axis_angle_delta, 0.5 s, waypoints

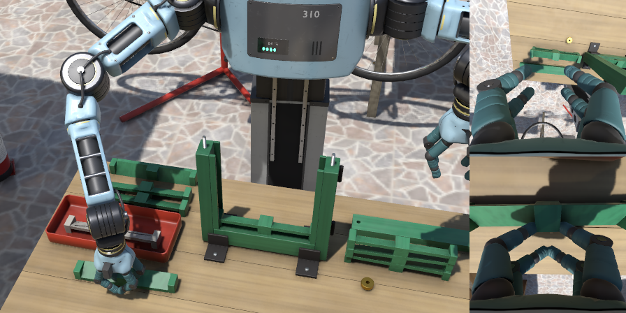R 491 -351 792, 1 0 -100, 7 100 0, 25, tips 18 -20 130, 19 21 130, -19 5 125, -19 -5 125. L 403 315 1141, 1 0 -100, 0 -100 0, 43, tips 19 29 131, 19 -29 131, -19 -29 131, -19 29 131. Base. Camera 1285 12 1987, -71 -9 -69, -11 99 -2

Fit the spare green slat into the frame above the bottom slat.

right position: 0.0 0.0 9.9; rotation: -0.96 0.19 -0.19 0.1; gripper: 1.0; thumb: 0.0 2.2 -0.9; index: 0.0 -3.3 -1.6; middle: 0.0 -1.6 -0.8; ring: 0.0 1.6 -0.8
left position: 0.0 0.0 0.0; thumb: 0.0 0.0 0.0; index: 0.0 0.0 0.0; middle: 0.0 0.0 0.0; ring: 0.0 0.0 0.0
base: 0.0 0.0 0.0
